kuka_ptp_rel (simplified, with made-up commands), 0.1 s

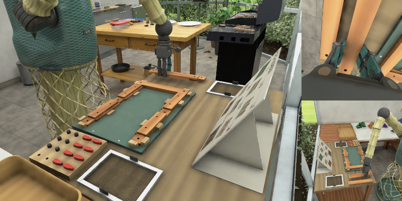R joints 131 -9 28 107 -32 -30 54, 643 79 48, -1 -1 -100, 0 -100 1, 39. Torso joints 680. Base. Camera 1162 -937 493, -46 75 -48, 87 49 -5

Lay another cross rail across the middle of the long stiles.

PTP_REL {A1 0.60, A2 1.62, A3 -1.04, A4 1.47, A5 -0.69, A6 0.53, A7 -0.89}
GRIP(24.6)
